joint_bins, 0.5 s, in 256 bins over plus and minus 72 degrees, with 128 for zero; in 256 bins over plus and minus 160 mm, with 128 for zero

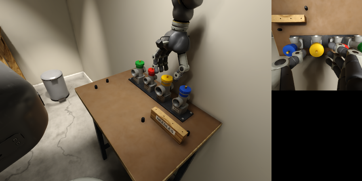R joints 23 45 17 94 -29 53 -83, 631 -100 164, -3 3 -100, 35 94 2, 65, tips 0 -45 175, 30 43 178, 0 43 178, -30 43 178. Torso joints 887. Camera 118 -279 458, 65 45 -61, 58 -81 3

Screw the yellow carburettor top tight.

137 136 142 127 105 130 52 110 128 128 128 128 128 128 128 128 128 128 128 128 128
